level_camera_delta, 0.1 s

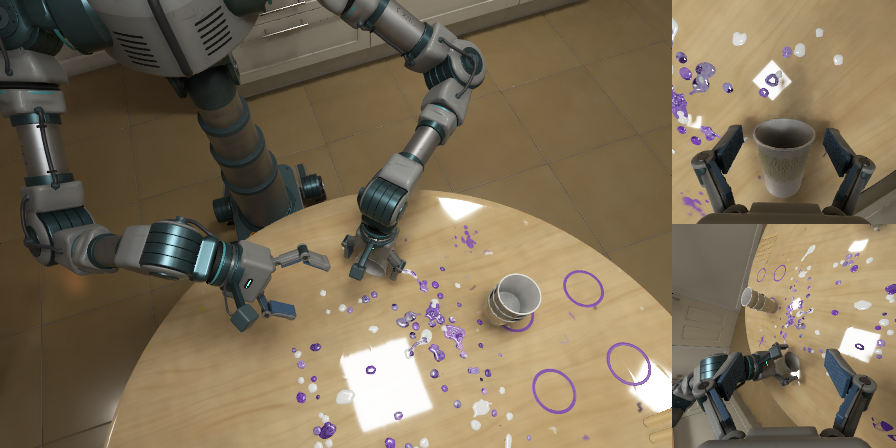R -83 639 187, 78 62 -8, -56 63 -53, 96. L 18 852 301, -10 98 -17, -88 -1 47, 96. Camera 893, -6 90 42, 100 7 0

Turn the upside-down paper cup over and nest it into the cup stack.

R500500500 L499515498499500500500
